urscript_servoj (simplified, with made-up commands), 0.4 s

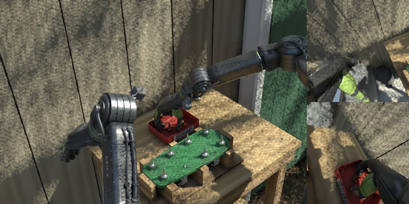R joints 99 44 -112 85 -103 44 -145, 604 -230 22, -1 -1 -100, 97 26 -1, 41, tips 15 20 124, 24 80 125, 6 73 125, -10 41 64, -22 40 57. L joints 91 39 -54 93 63 -102 42, 550 203 257, 0 0 -100, -100 0 0, 96, tips 15 12 123, 21 -106 124, 4 -106 125, -13 -107 122, -28 -104 102. Torso joints 348. Base. Camera 32 691 918, 46 -67 -59, -85 -53 -6
right: servoj([1.7345, 0.7739, -1.9543, 1.4912, -1.7910, 0.7623, -2.5340])
right: rq_move(145)
right: set_thumb([0.015, 0.020, 0.124])
right: set_index([0.024, 0.080, 0.125])
right: set_middle([0.006, 0.073, 0.125])
right: set_ring([-0.010, 0.041, 0.064])
right: set_little([-0.022, 0.040, 0.057])
left: servoj([1.5902, 0.6730, -0.9440, 1.6162, 1.0928, -1.7724, 0.7418])
left: rq_move(0)
left: set_thumb([0.015, 0.012, 0.123])
left: set_index([0.021, -0.106, 0.124])
left: set_middle([0.004, -0.106, 0.125])
left: set_ring([-0.013, -0.107, 0.122])
left: set_little([-0.028, -0.104, 0.102])
set_torso([0.348])
set_base([0.000, 0.000, 0.0000])

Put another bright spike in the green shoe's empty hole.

right: servoj([1.8177, 0.8583, -1.9313, 1.5048, -1.7662, 0.8689, -2.5090])
right: rq_move(155)
right: set_index([0.024, 0.073, 0.125])
right: set_ring([-0.010, 0.040, 0.065])
right: set_little([-0.021, 0.040, 0.060])
set_base([0.000, 0.000, 0.0001])
